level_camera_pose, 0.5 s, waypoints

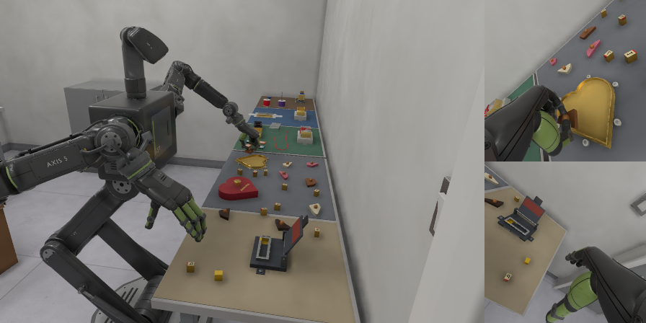R -135 408 606, 0 100 -1, 99 0 -16, 96, tips 15 -12 123, 21 106 124, 4 106 125, -13 107 122, -28 104 102. L 55 566 1513, 1 100 -1, -98 1 21, 2, tips 18 -34 106, 18 -57 108, 7 -45 63, -10 -42 56, -22 -42 51. Base. Camera 611, 1 38 92, 100 -3 0
R466602402500600499599500484096t500500500i500500500m500500500r500500500l500500500 L514641628501600499402501521002t500500500i500500500m500500500r500500500l500500500 B500500500

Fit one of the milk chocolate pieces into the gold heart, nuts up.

L513642627501600499403500476000t500495498i501506497l501501501
